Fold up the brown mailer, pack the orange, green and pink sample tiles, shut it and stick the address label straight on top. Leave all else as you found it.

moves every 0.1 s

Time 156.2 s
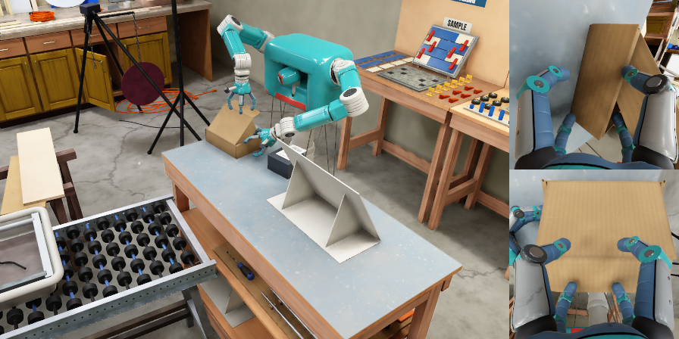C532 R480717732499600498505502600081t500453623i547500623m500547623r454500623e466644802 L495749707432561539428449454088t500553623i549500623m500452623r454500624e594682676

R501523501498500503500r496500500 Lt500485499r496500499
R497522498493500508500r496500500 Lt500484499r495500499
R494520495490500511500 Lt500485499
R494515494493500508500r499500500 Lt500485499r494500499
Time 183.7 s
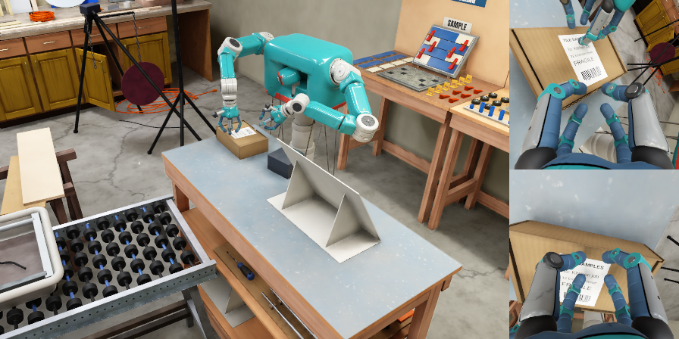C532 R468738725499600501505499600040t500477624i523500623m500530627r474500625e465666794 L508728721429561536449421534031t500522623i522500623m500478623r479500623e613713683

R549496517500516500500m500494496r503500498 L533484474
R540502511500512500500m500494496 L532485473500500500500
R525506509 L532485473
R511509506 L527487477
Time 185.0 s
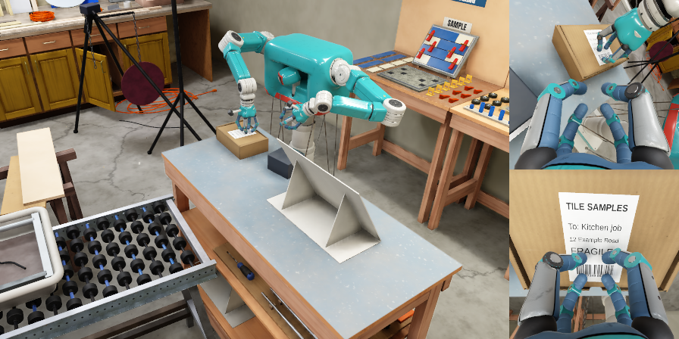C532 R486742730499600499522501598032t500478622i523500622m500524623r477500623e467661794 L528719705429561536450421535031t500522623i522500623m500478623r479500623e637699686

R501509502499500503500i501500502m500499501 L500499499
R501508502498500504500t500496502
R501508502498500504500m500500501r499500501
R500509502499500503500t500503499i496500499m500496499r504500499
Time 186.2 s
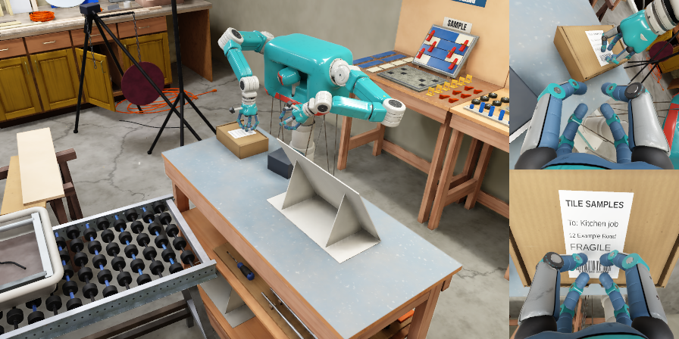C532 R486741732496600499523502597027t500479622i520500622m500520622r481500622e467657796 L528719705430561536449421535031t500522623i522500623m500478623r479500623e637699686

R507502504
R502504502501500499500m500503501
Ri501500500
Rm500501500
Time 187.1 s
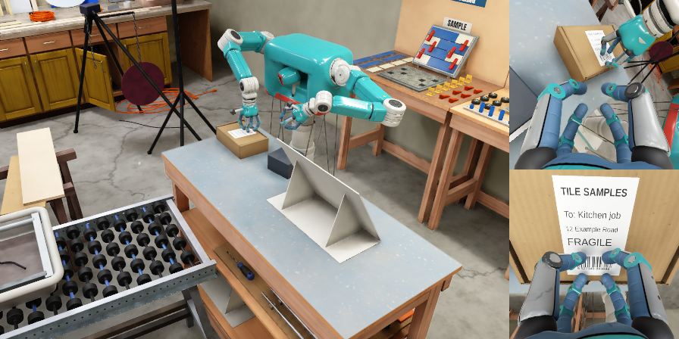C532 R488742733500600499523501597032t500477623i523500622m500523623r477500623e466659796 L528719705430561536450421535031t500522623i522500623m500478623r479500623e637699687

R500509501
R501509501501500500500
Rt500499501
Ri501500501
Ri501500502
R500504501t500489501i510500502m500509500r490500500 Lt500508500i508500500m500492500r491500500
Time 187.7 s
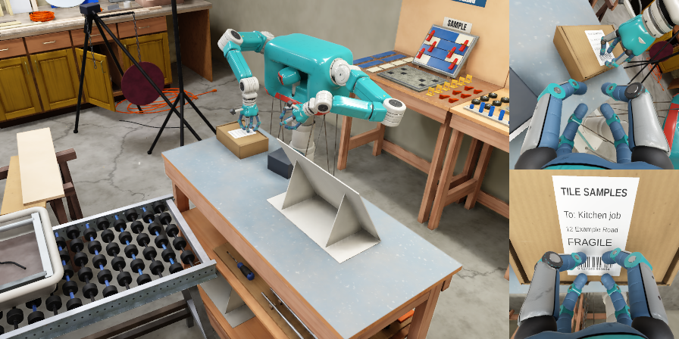C532 R488743733499600499523501597032t500478622i523500622m500523623r477500623e466659795 L528719705429561536450421535031t500522623i522500623m500478623r479500623e637699687

R500494501t500478501i521500501m500520500r479500499 Lt500516500i516500500m500484500r483500500
R499481506t500475500i524500500m500521499r477500498 Lt500516500i517500500m500483500r483500500
R496467515t500486500i518500500m500512500r488500500 Lt500511500
R492465526t500499499i504500499m500503500r497500500
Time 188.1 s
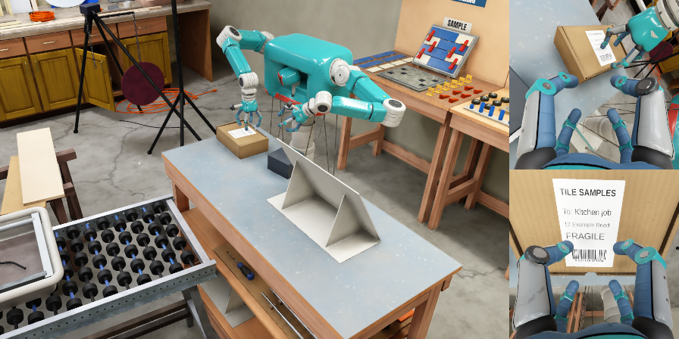C532 R487735736500600500523500597073t500455623i543500623m500541623r458500622e464654799 L528719705430561536450421535062t500538623i537500623m500463623r463500623e637699687

R488472536t500505500i497500500r502500501
R485479542m500498500r503500500
R484483544
R486485541r501500500
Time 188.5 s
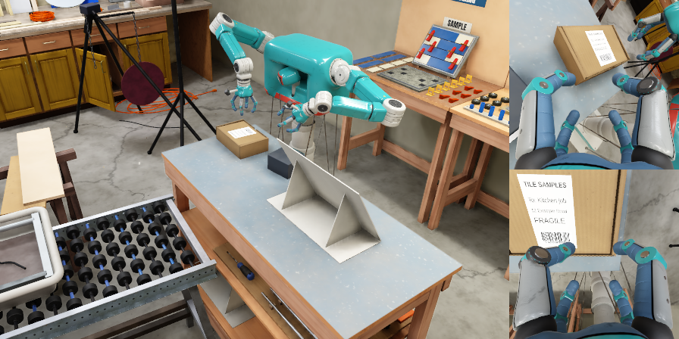C532 R481726753500600500523500597067t500460623i541500623m500540623r460500623e455643814 L528719705430561536450421535066t500540623i540500623m500460623r461500623e637699687

R490488531
R493492520
R497496509
hold
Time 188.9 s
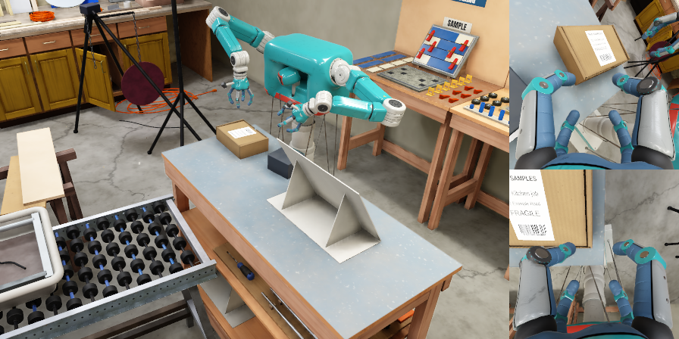C532 R478722762500600500523500597067t500460623i540500623m500540623r460500623e451639823 L528719705430561536450421535066t500540623i540500623m500460623r461500623e637699687

hold
hold
hold
R501499500 L501499501
L502498502
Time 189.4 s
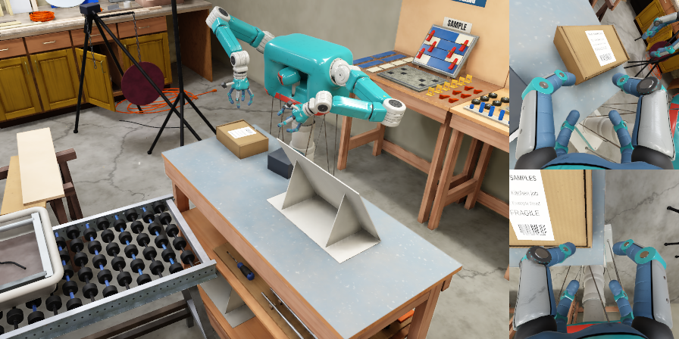C532 R478722762500600500523500597067t500460623i540500623m500540623r460500623e451639823 L528719705430561536450421535066t500540623i540500623m500460623r461500623e637699687

hold
hold
hold
hold
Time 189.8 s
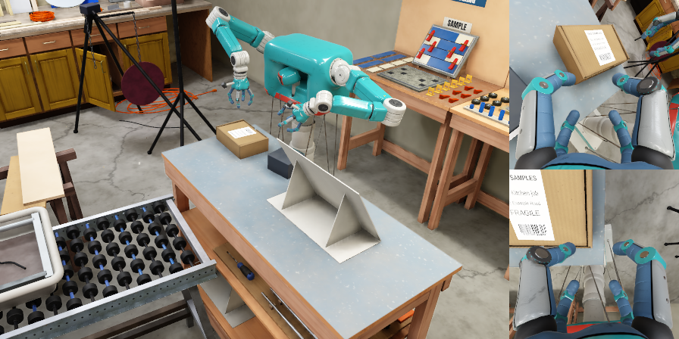C532 R478722762500600500523500597067t500460623i540500623m500540623r460500623e451639823 L528719705430561536449421535066t500540623i540500623m500460623r461500623e637698687

hold
hold
hold
R501499500
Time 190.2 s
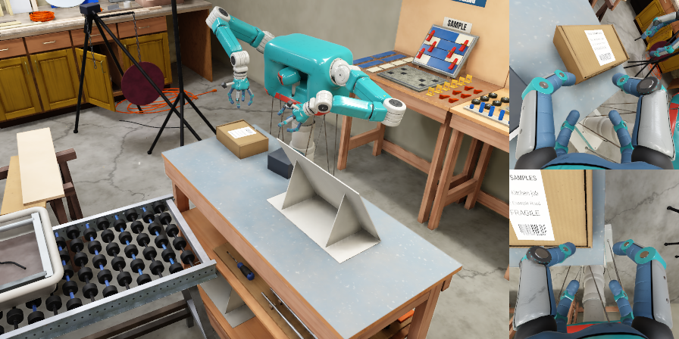C532 R478722762500600500523500597067t500460623i540500623m500540623r460500623e451639823 L528719705430561536449421535066t500540623i540500623m500460623r461500623e637698687

hold
hold
hold
hold
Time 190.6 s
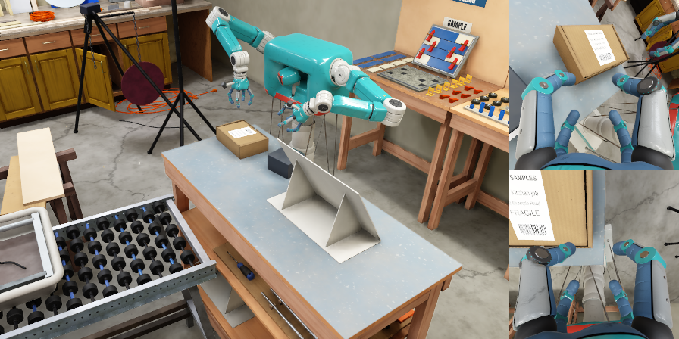C532 R478723762500600500523500597067t500460623i540500623m500540623r460500623e451639823 L528719705430561536449421535066t500540623i540500623m500460623r461500623e637698687

done
